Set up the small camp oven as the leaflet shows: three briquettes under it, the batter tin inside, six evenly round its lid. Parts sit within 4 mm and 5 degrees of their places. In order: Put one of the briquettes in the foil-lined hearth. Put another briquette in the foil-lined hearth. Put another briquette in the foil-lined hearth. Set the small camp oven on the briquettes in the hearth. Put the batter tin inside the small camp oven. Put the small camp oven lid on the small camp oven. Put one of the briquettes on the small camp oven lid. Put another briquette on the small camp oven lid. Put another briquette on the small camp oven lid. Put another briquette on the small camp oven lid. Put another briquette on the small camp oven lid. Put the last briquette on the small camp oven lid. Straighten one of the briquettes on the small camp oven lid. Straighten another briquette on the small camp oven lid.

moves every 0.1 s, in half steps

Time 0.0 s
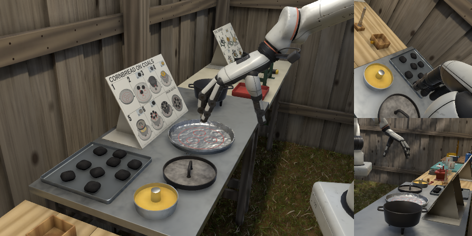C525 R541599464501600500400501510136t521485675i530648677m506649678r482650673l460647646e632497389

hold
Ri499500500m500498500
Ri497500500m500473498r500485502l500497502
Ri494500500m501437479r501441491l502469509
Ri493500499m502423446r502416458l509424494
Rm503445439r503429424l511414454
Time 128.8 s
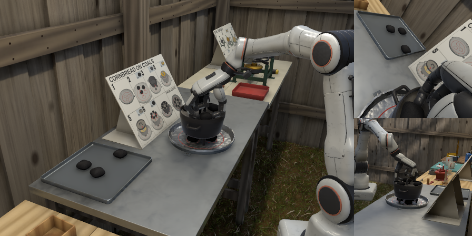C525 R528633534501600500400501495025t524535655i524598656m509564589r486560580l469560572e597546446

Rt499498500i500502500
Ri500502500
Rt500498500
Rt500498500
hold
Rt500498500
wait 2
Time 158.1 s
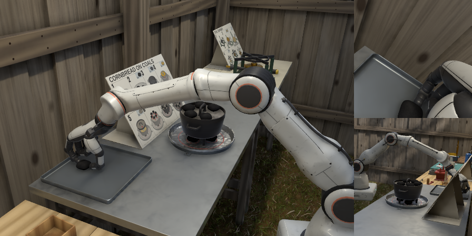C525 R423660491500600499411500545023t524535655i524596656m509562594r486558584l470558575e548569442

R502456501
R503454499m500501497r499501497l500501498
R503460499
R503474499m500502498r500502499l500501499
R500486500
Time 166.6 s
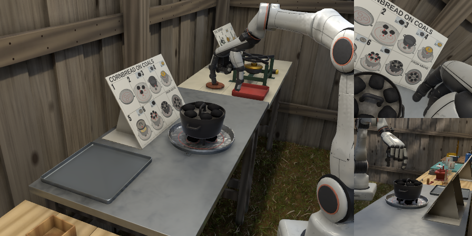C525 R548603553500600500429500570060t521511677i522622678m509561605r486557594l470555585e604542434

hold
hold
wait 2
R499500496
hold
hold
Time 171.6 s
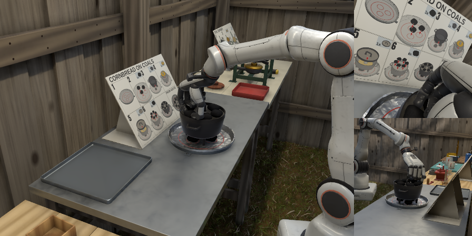C525 R514632538500600500446500584020t524537654i524596656m509561602r486557591l470556582e597543433

Rt500503499i500497499m500500495r500500496l501501496
Rm500500496r500500496l501501496
Rm500500496r500500496l500501497
Rm500501497r499501497l500501497
Rm500501497r499501498
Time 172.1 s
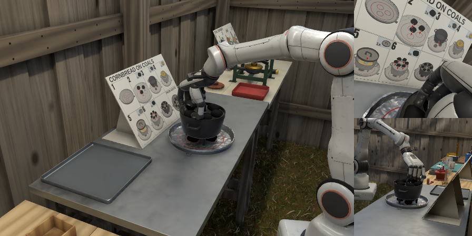C525 R514632538500600500446500584020t524537654i524595656m509562596r486557585l470557577e597543433

R502498501500496500500t501503500i501496499m500501498r499502498l500501498
R502498501500490500500m500501498r500502498
R502498501500490500500t500502500i500498500m500501500r500501499
Rt500500499i500501500m500500501r500499501l500499501
Rt499499499i499502500
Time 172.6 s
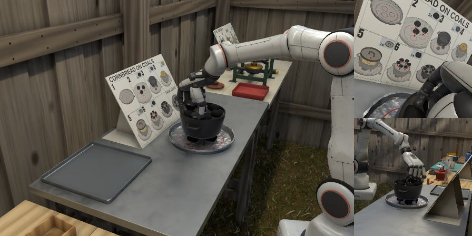C525 R514632538500600500441500581020t524537654i524595656m509562595r486558584l469557576e597543433

Rt499498500i499503500m500499501
Rt499497500i499503500
Rt500497500i500503500
Rm500500504r500500503l501500502
Ri500502500m500500507r500498504l501499505
Rm500500507r500498504l501499506
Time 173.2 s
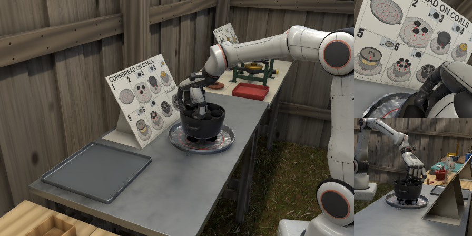C525 R514632538500600500441500581026t523534654i524599656m509562599r486557588l469557579e597543433

Rm500500505r500500503l501499505
Rt500499501m500500503r500500503
Rm500500502l500500502
Rr500500502l500500501
Rr500501502
Rm500500501
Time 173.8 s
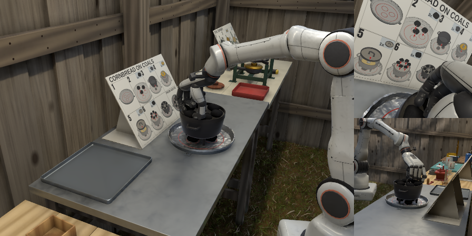C525 R514632538500600500441500581027t524532655i524600656m509562605r486557593l470556584e597543433

R501488498
R501468498
R508446503500498500500
R517434506500496500500
R535434515500494500500
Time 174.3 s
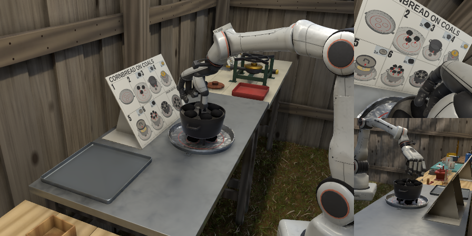C525 R516622539500600500440500580027t524532655i524600656m509561606r486557593l470556584e598542432

R560442523500492500500
R578450532500490500500t498496507i498504507
R585454536500488500500t496492515i498510518
R584460538498488499500t498488519i499511519
R581462535498490499500t502486514i499516513
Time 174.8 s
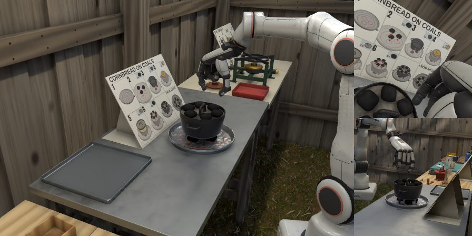C525 R537608548500600500432500573044t521521673i522613675m509562606r486557593l470556584e603542431

R570468529500490500500t502489507i500511505
R553474523500492500500t501493501
R533484514499496497500t499497500
R515494505t500497500
Rt499498501
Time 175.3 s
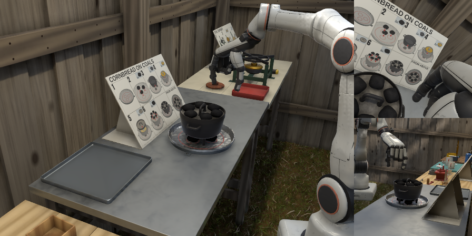C525 R548603553500600500429500570059t522511676i521622678m509562606r486557593l470556584e604542434

Rt499499500
hold
hold
hold
R499498497
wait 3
R488502485500484500500t500506500i500496500
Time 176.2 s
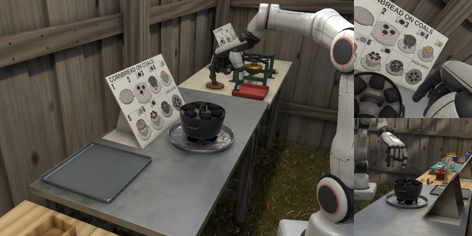C525 R548603553500600500429500570059t521511676i521622678m509562606r486557593l470556584e604542434

R477504475500470500500t501510498i500490497
R475506470500464500500t500513492i500489495
R475506470499464502500t500512486i500489487
R475506470499464502500t500507487i501491484
R475506470499464502500t500503492i500496491
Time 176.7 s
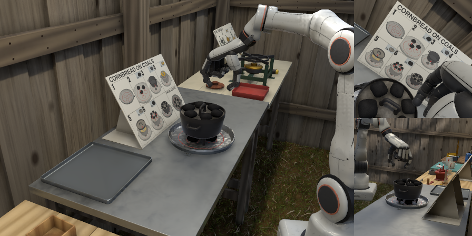C525 R541605545500600500410500544034t522528663i522605665m509562606r486557593l470556584e603543436

R475506470500464500500t501503492i501498494
R473508469498462499500t501502496i501499496
R473510469497464501500i501498496
R475512470497464501500t502500499
R475516468497464501500
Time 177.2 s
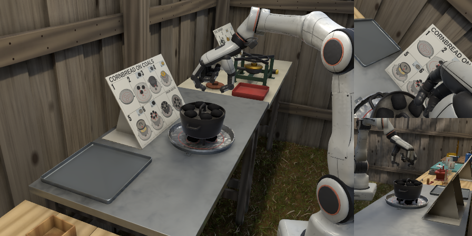C525 R534607538500600501401500511030t523531657i523602658m509562606r486557593l470556584e601544441

R475526470498464499500t500500499
R477546475500470500500
R483564481498478499500
R493566489497488501500
R498552495
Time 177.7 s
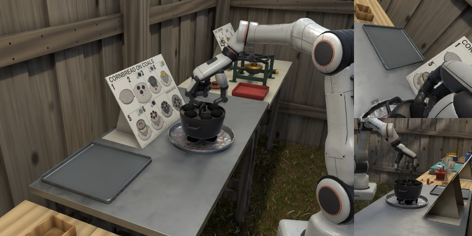C525 R528620532500600500401500487030t523531656i523602658m509562606r486557593l470556584e598546445

R501528498
R501508498
hold
hold
R503512497
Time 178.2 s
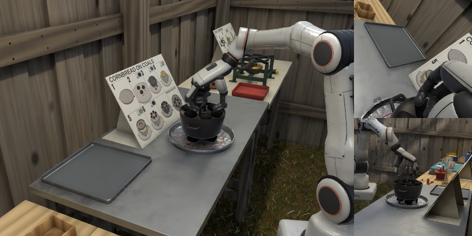C525 R528624532500600500401499487030t523531656i523602658m509561606r486557593l470556584e598546446

R503526497501500498500
R501528498
R501520498
R501516498
R501510498
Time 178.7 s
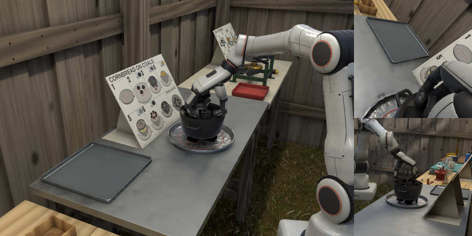C525 R529631532500600500401500487030t523531656i523602658m509562606r486557593l470556584e597546447

R501504498
hold
hold
Rt500505499i500495499
hold
hold
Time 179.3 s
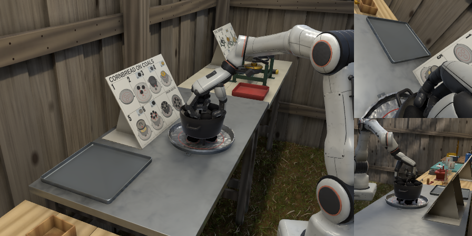C525 R529631532500600500401500487024t523535655i524598657m509561606r486557593l470556584e597546447

Rt500502499i500496499
hold
Rt500502500i500498500
Rt500501500i500499500m500500499
Rt501503499i501497499m500500496r500501497l501500497
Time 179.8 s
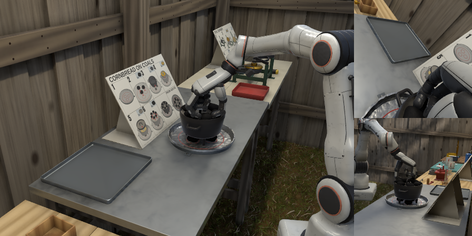C525 R529631532500600500401500487021t523537655i524595657m509561605r486557593l470556584e597546447

Rm500499495r500500496
Rt500503499m500500495r500500496l501501496
Rt500503499i500497499m500500495r500500496l500501496
Rm500500496r500500496
Rm500500496r500501496l500501497
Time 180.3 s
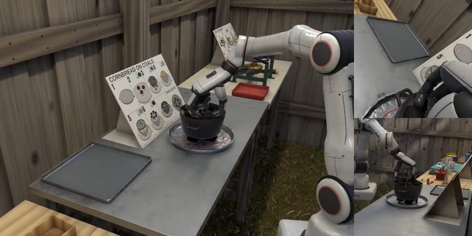C525 R529631532500600500401500487020t524537655i524595656m509561597r486557587l470557578e597546447

R499498497500504500500t500504499i500496499m500501497l500501497
R497498497500512500500m500501497r499501497
R497498497500512500500t500502499i500498499m500500499r500500499l500500499
R499498497502506501500t500500499i500501500m500499502r500499502l500499502
Rt500499500
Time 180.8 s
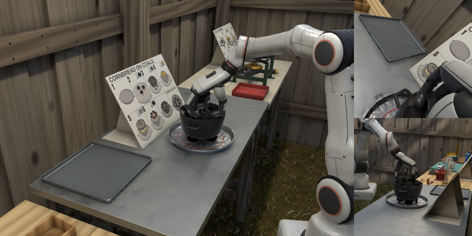C525 R528631532500600500400500494020t524537654i524595657m509561595r486557585l469557577e598546445

Rt500498500i500502500
Rt500497501i500503500
Rt499496500i499504500m500500502r500500501l501500501
Rm500500505r500500503l501500502
Rt500499500m500500507l500500502
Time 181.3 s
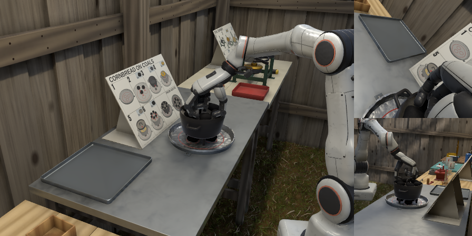C525 R528631532500600500400500494027t523533655i523600657m509561600r486557588l470557579e598545444

Ri500501500m500501506r500500503l500500502
Rr500500503l500500502
Rm500501502r500500503l500500502
Rm500500501r500500503l500500502
Rl500500502
hold
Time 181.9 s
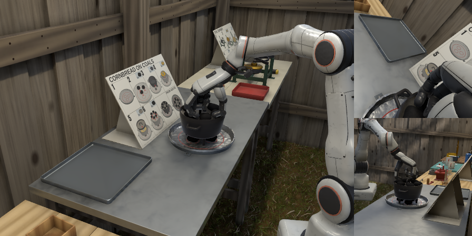C525 R528631532500600500400500494027t524533655i523600657m509562605r486557593l469557583e598545444

Rl501499501
R500488500l501499501
R500468500
R502448505
R505436515
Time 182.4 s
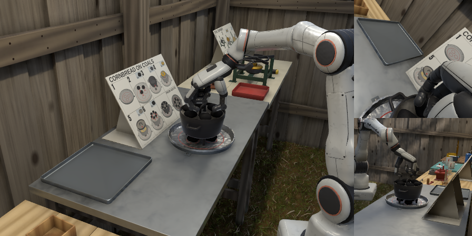C525 R528623533500600500400500494027t524533655i523600657m509562605r486557593l470556584e598545444

R510436538
R514444562
R519454579t499496506i499504506
R522458586t496492514i498510516
R523460585t498488519i499509518
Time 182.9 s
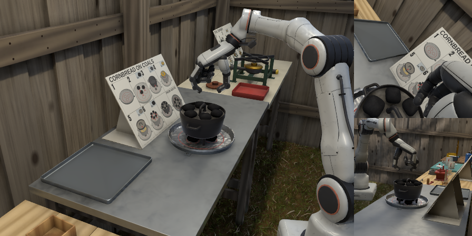C525 R533609552500600500400500494037t521527665i522608669m509562605r486557593l470556584e596551458

R520464581t501484515i499514513
R516470569t502487508i500508505
R513476553t501491502i500509502
R509484533t501496500
R505494515
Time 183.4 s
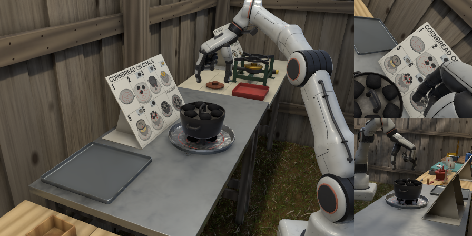C525 R537603566500600500400500494060t523511677i521622678m509562605r486557593l470556584e594565476

Rt499500500
hold
hold
Rt499500500
hold
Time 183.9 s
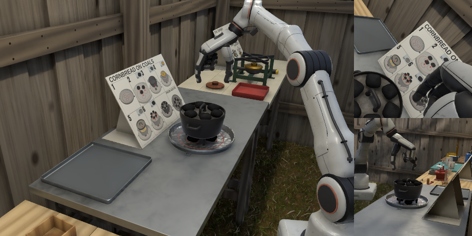C525 R537603566500600500400500494060t522511677i521622678m509562605r486557593l470556584e594565477

hold
hold
hold
hold
hold
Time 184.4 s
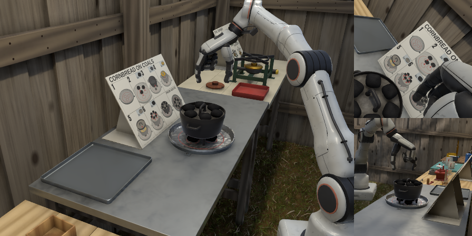C525 R537603566500600500400500494060t521511677i521622678m509562605r486557593l470556584e594565477

done
